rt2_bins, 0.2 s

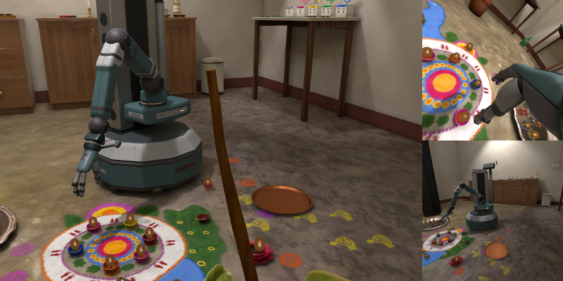R 289 -516 207, 0 -1 -100, 38 -92 1, 90, tips 15 -6 124, 21 99 126, 4 99 125. Base. Camera 1453 -1146 815, -63 71 -32, 75 66 0

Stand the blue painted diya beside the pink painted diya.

0 123 136 132 128 128 128 16 128 128 128 128 128 128 128 128 128 128 128 128
